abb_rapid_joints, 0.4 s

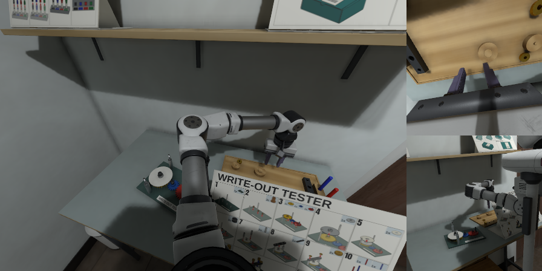R joints -23 101 93 95 79 86 114, 724 -225 976, 0 0 -100, 11 99 0, 40. Torso joints 671. Base. Camera 255 14 1474, 77 14 -63, 17 -98 0
MoveAbsJ [-23.0,100.8,92.7,95.4,79.4,86.5,114.5], vmax, fine, tool0;
g_MoveTo 40.3;
Set_torso [670.9];
Set_base [0.0,0.0,0.0];

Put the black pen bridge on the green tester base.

MoveAbsJ [-19.7,100.2,93.3,92.0,80.0,86.4,115.6], vmax, fine, tool0;
Set_base [-0.2,0.1,0.0];
